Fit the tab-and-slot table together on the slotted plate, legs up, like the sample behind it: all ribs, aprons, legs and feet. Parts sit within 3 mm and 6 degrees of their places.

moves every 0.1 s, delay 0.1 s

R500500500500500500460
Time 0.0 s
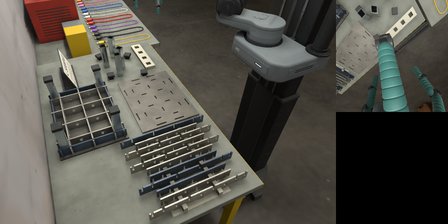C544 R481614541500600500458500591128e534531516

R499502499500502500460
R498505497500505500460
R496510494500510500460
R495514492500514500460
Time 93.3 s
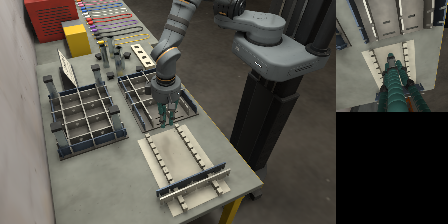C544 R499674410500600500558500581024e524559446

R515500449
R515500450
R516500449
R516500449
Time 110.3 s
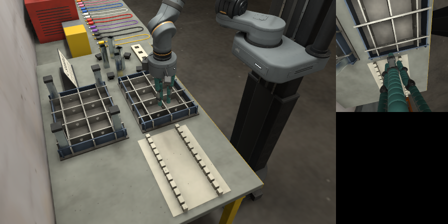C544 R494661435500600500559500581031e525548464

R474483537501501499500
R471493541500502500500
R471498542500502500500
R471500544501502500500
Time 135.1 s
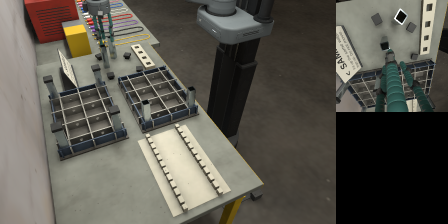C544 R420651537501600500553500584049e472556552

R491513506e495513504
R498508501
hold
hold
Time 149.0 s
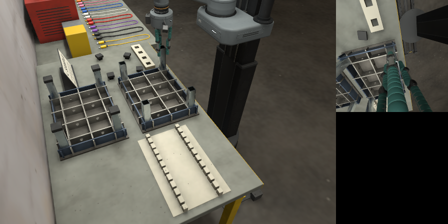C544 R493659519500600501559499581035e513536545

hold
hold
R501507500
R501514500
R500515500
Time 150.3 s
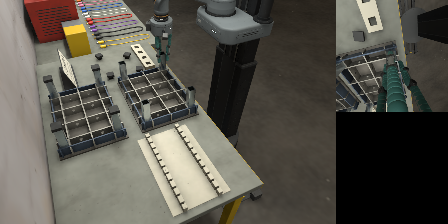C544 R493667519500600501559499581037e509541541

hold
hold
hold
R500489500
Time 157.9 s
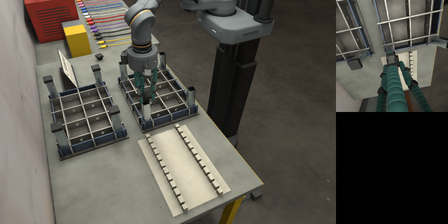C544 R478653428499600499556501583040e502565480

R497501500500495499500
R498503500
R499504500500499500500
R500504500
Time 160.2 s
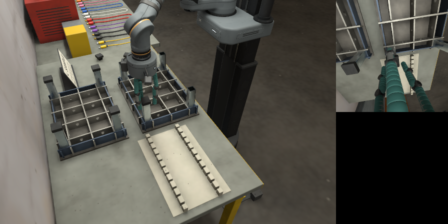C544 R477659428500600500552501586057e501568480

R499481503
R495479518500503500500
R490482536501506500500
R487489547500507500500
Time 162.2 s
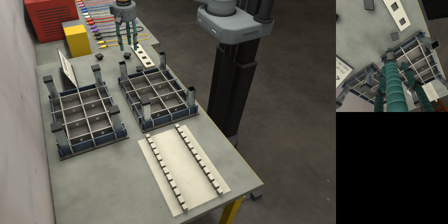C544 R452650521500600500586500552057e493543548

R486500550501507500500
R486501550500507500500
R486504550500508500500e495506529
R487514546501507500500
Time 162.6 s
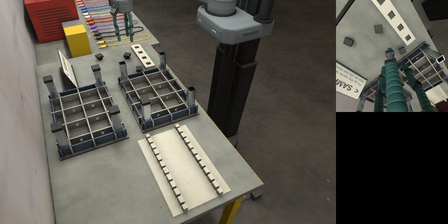C544 R446650543500600499591500541057e491542561

R489527539501506500500
R491539528501505500500
R494546519
R497545511500501501500
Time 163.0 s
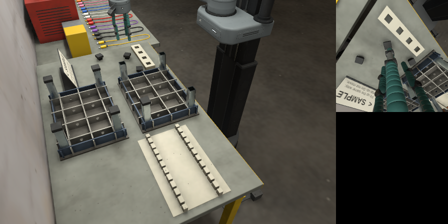C544 R441661561501600500595499533057e485549570

R499540505500501501500
R499529501
R500519499
R500509499
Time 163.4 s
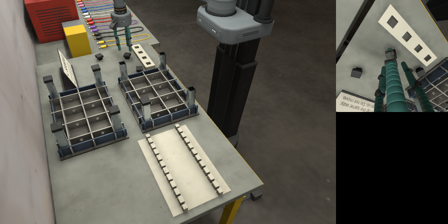C544 R441679564501600500595499531057e478560570

hold
hold
R501510500
R501520500
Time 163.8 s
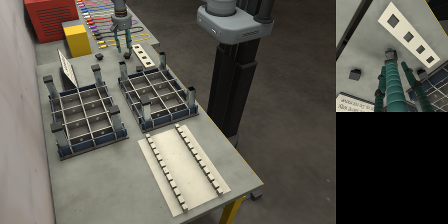C544 R441681564500600500595500531057e477561570

R501520499500501500500e498517500
R500515499500501501460e500513500
R501508500500500501460e498505499
R500503500500500500460
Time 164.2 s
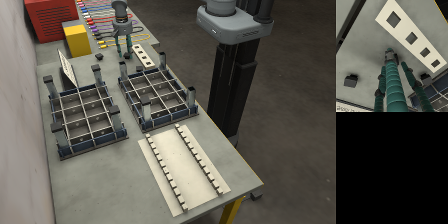C544 R441689564500600500595500530057e476568570

R499501500500500500460
R500500500500500500460
R500500500500500500490
R500500500500500500490
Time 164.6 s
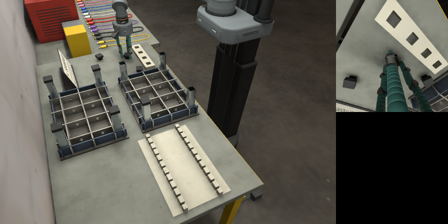C544 R441690564500600500595500530042e475568570

R500500500500500500490
hold
hold
hold
R500490500
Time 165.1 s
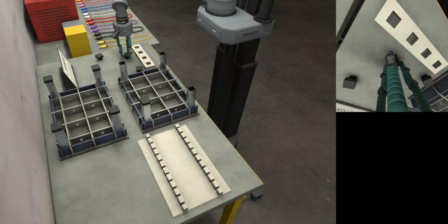C544 R441690564500600500595500530040e475568570

R500477500
R501463499500499500500
R503453498
R505448496500499499500
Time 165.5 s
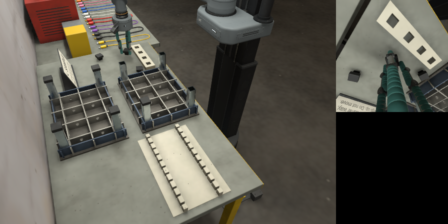C544 R441680563499600500595501531041e478561570

R509448493500497499500
R515451487500495499500
R522456481500493499500
R531470474500490499500e529478491
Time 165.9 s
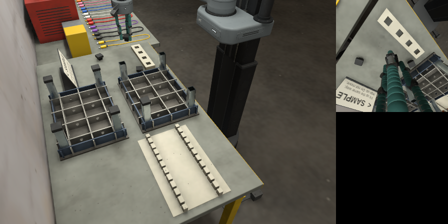C544 R445658560499600500594501535041e489545570

R537485468500488499500e527485488
R540495466500487499500e524489486
R542499465500486499500e521491484
R542500464500486499500e521491484
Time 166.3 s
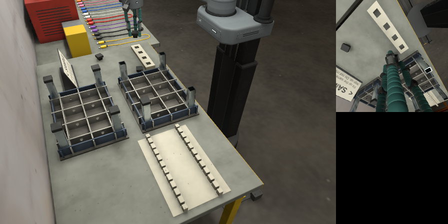C544 R460649547499600500586501551040e502537565

R542500464500486499500e520494484
R542500464499486499500e518495484
R541501465499486499500
R538503467500487499500
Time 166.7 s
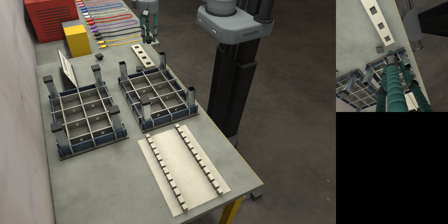C544 R479649531498600500573501568041e512533558

R533505472500489499500
R522508481499493499500
R511510491499497499500
R503506497
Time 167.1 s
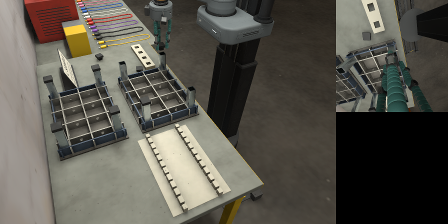C544 R493651519499600500562501579040e517533551

hold
hold
R500503500500501500490
R499505501500502500500
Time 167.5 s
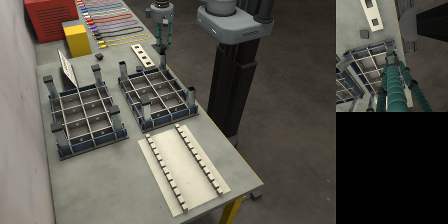C544 R493652519499600499561501579040e516533550

R499505501500502500500
R500504500
R500504500
R500505500
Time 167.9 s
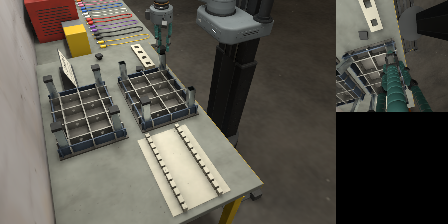C544 R493655519499600499563501578039e515534549

R500506500
R500507500
R500508500
R500507500
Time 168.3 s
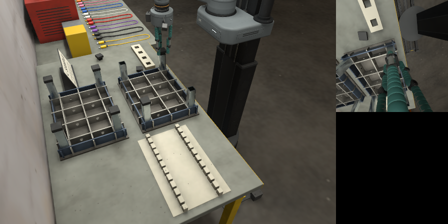C544 R493657519499600500563501578039e514536547

R500504500
hold
R500500500
hold
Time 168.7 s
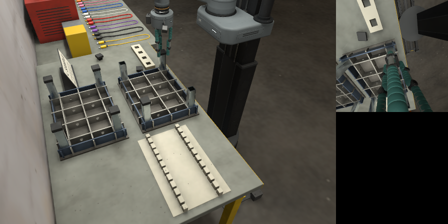C544 R493659519499600499563501578039e514537546

R500500499500500500518
hold
hold
hold
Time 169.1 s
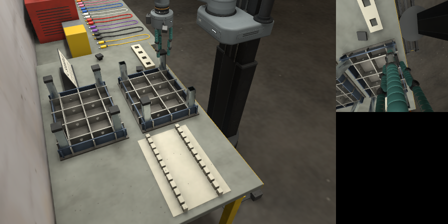C544 R493659518499600499563501578050e513537546

hold
hold
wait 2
R500491500
R497481502
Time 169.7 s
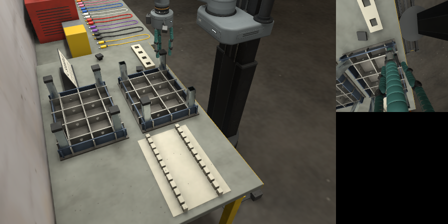C544 R493659519499600500563501578057e513537546

R484478508500498500500
R469481514500497499500
R459489518501496499500
R454497520501495500500
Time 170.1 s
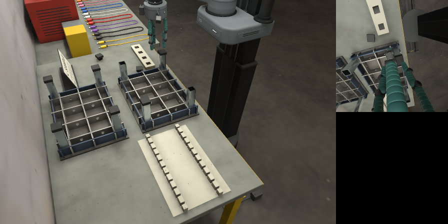C544 R484650523500600499560501580057e513533552

R453500521500495501500
R454500521500495501500
R453500522501495501500
R453500521501495501500
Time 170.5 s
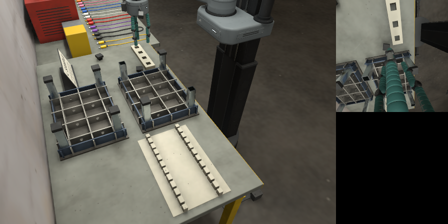C544 R463649533500600499554500584057e502536556

R452500521500495501500
R453501521500495501500
R453501521501495501500
R453500521501495501500e473521507
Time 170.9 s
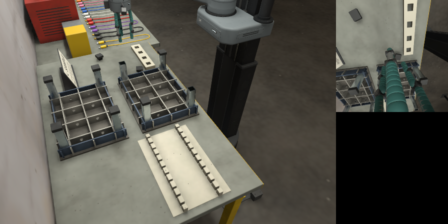C544 R442650542501600500547500588057e490542559

R453500521500495501500
R454501521500495501500
R453502521500495501500
R454506519501495501500
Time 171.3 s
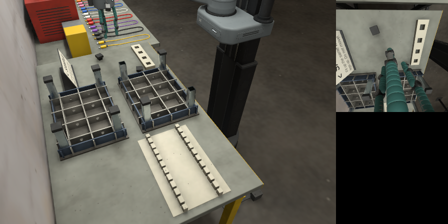C544 R422650552501600499540500592057e476552562

R458517518501496502500
R464529515500496502500
R474540512
R483547507501498501500
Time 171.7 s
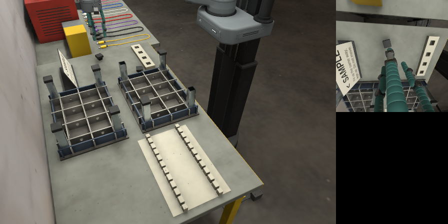C544 R405659560501600499534500594057e462568563

R490545503
R494539501
R497529500500500502500
R498519499
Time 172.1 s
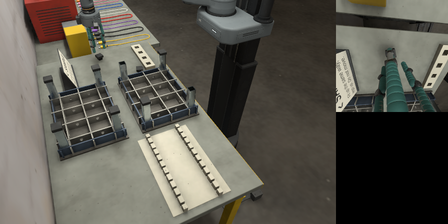C544 R401678561501600500532499595057e457584562

R499509499
hold
hold
hold
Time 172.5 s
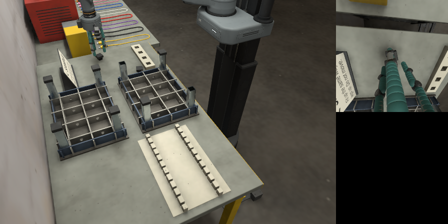C544 R401681561500600500532500595057e456587562

R501510501
R502520501
R501520500
R500515500500499500460
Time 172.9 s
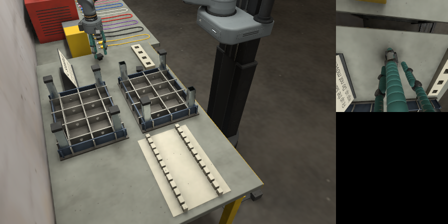C544 R402687561500600500532500595057e456589562

R500509500500499500460
R500503500500500501460
R500500500500500501460
R500500501500500500460
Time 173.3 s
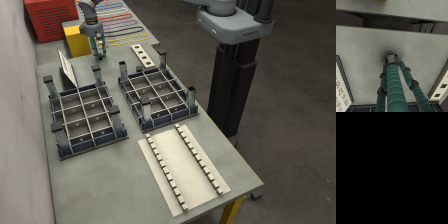C544 R402690561500600500532500595043e456592562

R499500500500500500490
R499500500500500500490
R500500500500500500490
hold
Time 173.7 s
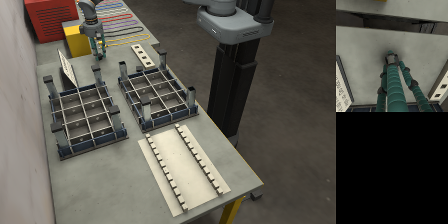C544 R402690561500600500532500595041e456592562

hold
hold
R500490500e501496502
R500478499500500500490
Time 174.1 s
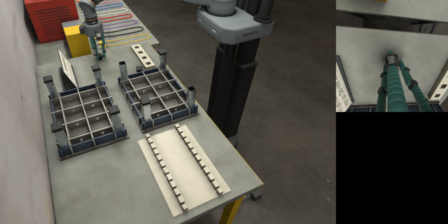C544 R402689561500600500532500595039e456592562

R501464499
R503454498
R504449496500501499500
R507449492
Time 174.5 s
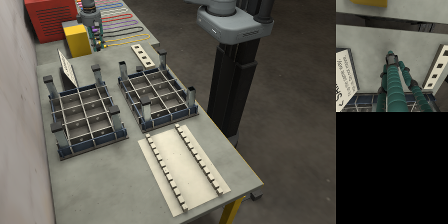C544 R402672561499600500532500595039e458581563

R511452485500502499500
R516457478500503499500
R523469469500504499500e518471487
R528482462500505499500e520477485
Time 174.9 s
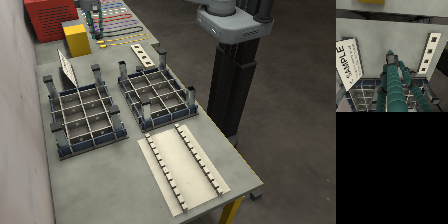C544 R407652553499600500535501593040e464565560

R530492458500505499500
R530498457500505499500
R531501456500505499500
R531500457500505499500
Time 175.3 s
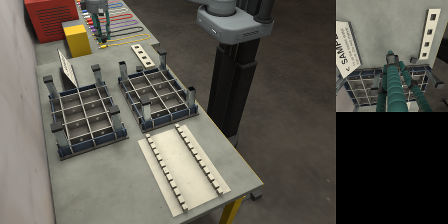C544 R420649534499600500543500590040e473556552

R531499457499505499500
R531500456499505500500
R530500457500505500500
R530501458500505499500
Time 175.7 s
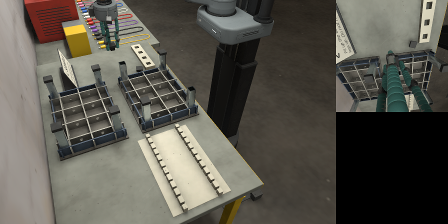C544 R434649515499600500550501587040e480551543

R528502461500505499500e513501480
R524504467500504500500
R515507479499503500500
R507510490
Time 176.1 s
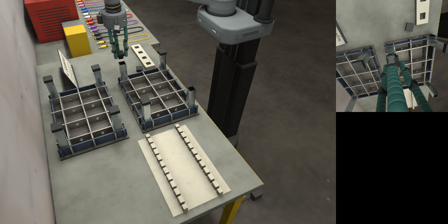C544 R445650499499600501556500583040e486550533

R502507497
hold
hold
R499502501500498500500
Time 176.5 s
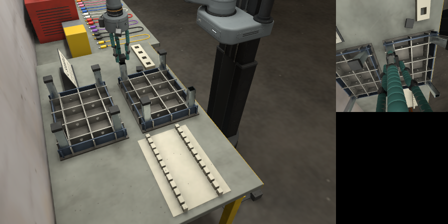C544 R446653498499600500557501583040e486551531

R498505501500496500500
R499506501
R500505500
R500504500
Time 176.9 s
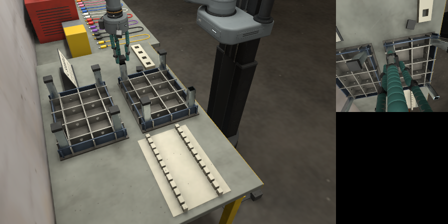C544 R446655498500600500554500584040e486552531

R500504500
R500506500
R500507500
R500508500
